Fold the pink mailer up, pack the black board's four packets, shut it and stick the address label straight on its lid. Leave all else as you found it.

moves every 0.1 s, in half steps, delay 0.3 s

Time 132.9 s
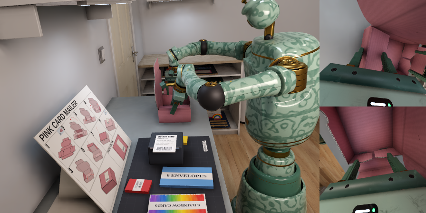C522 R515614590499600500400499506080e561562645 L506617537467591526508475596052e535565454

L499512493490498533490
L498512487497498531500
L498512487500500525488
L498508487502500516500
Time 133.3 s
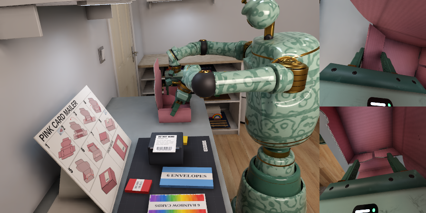C522 R515614590499600500400499506080e561562645 L506621536449586506508498600039e534562463

L498508487500500506489
L497510486499500499500
L497510489499500496490
hold
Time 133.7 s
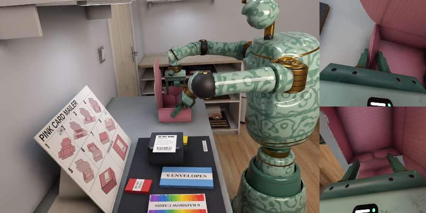C522 R515614590499600500400499506080e561562645 L506623534435576506508499600021e534564462

L499506496499500499494
hold
L499504496
hold
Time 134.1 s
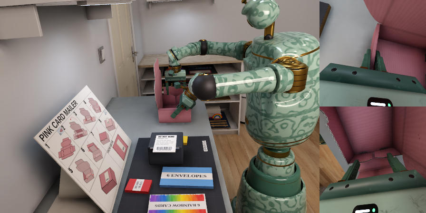C522 R515614590499600500400499506080e561562645 L506623533436576506508499600012e534564460

hold
hold
hold
hold
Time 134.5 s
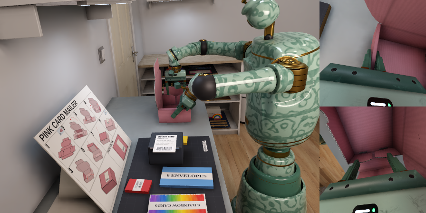C522 R515614590499600500400499506080e561562645 L506624533435576506508499600010e534564460

hold
L496510493499500499511
L496516490
L494522492
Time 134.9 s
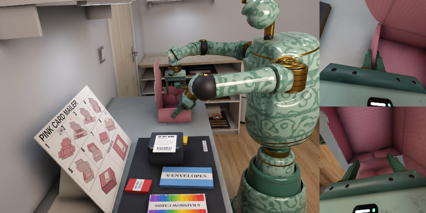C522 R515614590499600500400499506080e561562645 L506624533435576506508500600009e534564460

L497522494
L497526494
L497528494
L496526496
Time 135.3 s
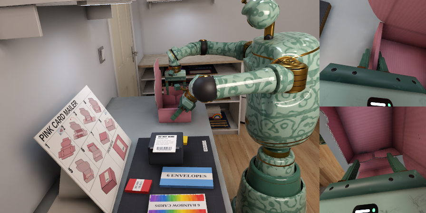C522 R515614590499600500400499506080e561562645 L505626532435576506509500600021e534566460

R500510500
R500492500
R501468501499504499500
R504452507493534499500
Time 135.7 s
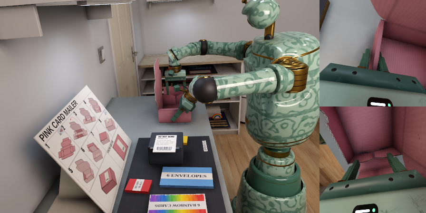C522 R515614590499600500400499506080e561562645 L506627532437578506508499600020e534566460

R507450510486566497504
R507462513483580495500 L494514494
R502474516483582489508 L494510494
R499484516483582486500
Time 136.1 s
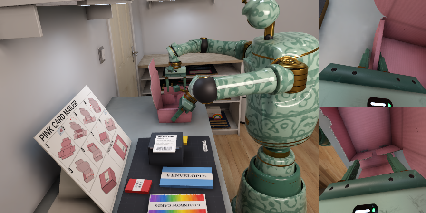C522 R516607591500600496403501524080e564556648 L506627532438578506508499600020e534566459

R499490516486580486507
R497494517484582485500
R495500517484582485506
R493520516487580485500
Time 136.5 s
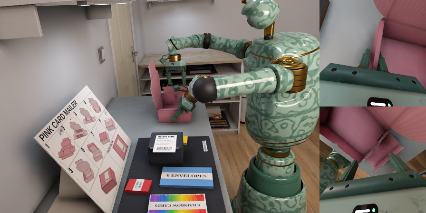C522 R517602595502598483436515576097e570553652 L506627532438578505508500600021e534566459

R489544514489572486507
R489576509496544493500
R489598503503516497500
R493592496504502499500
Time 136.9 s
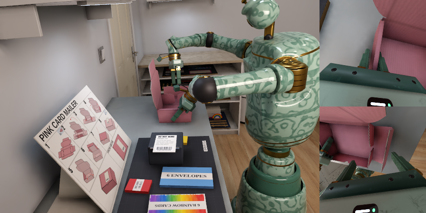C522 R516604598499596471494529596110e574555656 L506627532437578505508500600021e534566459

R496570493
R497538486503500500500
R498508479499500501500
R498478482483498503500
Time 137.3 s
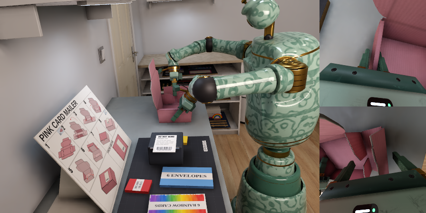C522 R514623599498596472508528596110e572563655 L506627532437578505508500600021e534566459

R496456490466500503500
R491450492460500503500
R489452489465500505497
R490458482473506510500
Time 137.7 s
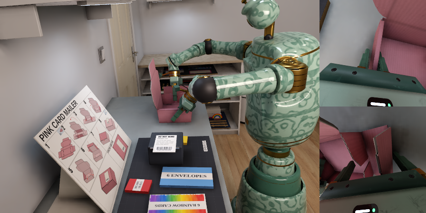C522 R514623595497593464507536593110e574564657 L506627532437578505508500600021e534566459

R488464477480510517497
R488472475485514521500
R490478473485516521496
R493484473486516520500e524502512
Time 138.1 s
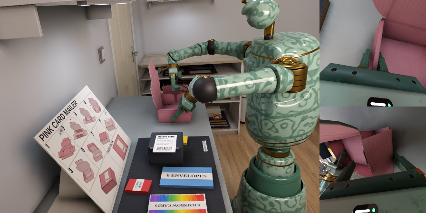C522 R512612593490582443507558581104e579565660 L506627532437578505508500600020e534566459

R495492473486514517496e523504511
R497498475487510510500e511506506
R498502482490504504495
R499508496494500500500
